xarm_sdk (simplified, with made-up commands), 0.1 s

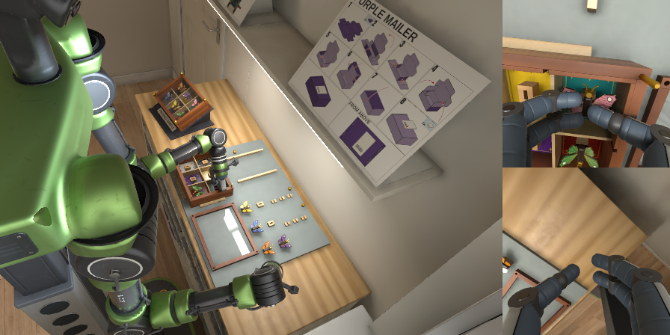R 413 -256 965, 1 0 -100, -70 -71 -1, 14, tips 0 -16 146, 12 15 147, -12 15 147. L 470 266 849, -1 5 -100, 1 -100 -5, 6, tips 0 12 127, 12 -13 131, -12 -10 129. Base. Camera 108 -543 1982, 36 56 -75, 90 -42 11
right.set_servo_cartesian([412.8, -256.3, 965.0, -179.7, -0.2, -44.5])
right.set_gripper_position(95)
right.move_thumb(0.0, -16.4, 145.9)
right.move_index(11.5, 14.8, 146.5)
right.move_middle(-11.5, 14.6, 146.6)
left.set_servo_cartesian([470.4, 266.1, 848.9, -176.9, 0.3, 0.7])
left.set_gripper_position(41)
left.move_thumb(0.0, 11.7, 127.2)
left.move_index(11.5, -13.4, 131.4)
left.move_middle(-11.5, -9.6, 128.8)
base.move(0.0, 0.0, 0.0)

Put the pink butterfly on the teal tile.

right.set_servo_cartesian([413.1, -256.7, 964.8, -179.6, -0.1, -44.5])
right.set_gripper_position(93)
right.move_thumb(0.0, -16.3, 146.0)
right.move_index(11.5, 14.5, 146.5)
right.move_middle(-11.5, 14.0, 146.6)
left.set_servo_cartesian([470.2, 265.2, 850.7, -176.6, 0.4, 0.7])
left.set_gripper_position(80)
left.move_thumb(0.0, 17.3, 129.7)
left.move_index(11.5, -14.5, 131.3)
left.move_middle(-11.5, -11.7, 129.3)
base.move(0.0, -0.2, 0.0)
